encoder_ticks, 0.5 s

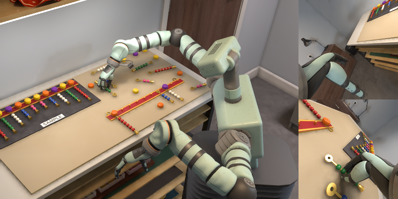R joints 98 80 -85 84 -76 56 136, 632 -297 23, 0 0 -100, 69 72 0, 11, tips 12 27 105, 18 49 106, 3 51 105. L joints 137 111 -95 123 115 -98 87, 476 373 182, 0 0 -100, -96 -29 0, 81, tips 13 10 103, 18 -89 104, 3 -90 105. Torso joints 133. Base. Camera 485 1325 1227, -3 -79 -61, -100 -3 9
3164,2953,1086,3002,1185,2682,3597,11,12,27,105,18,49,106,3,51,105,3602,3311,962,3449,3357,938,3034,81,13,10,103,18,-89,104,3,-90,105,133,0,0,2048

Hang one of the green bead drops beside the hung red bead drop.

3197,2948,1109,2975,1211,2788,3467,0,15,45,98,17,36,101,3,46,102,3602,3311,962,3449,3357,938,3034,81,13,10,103,18,-89,104,3,-90,105,133,0,0,2048
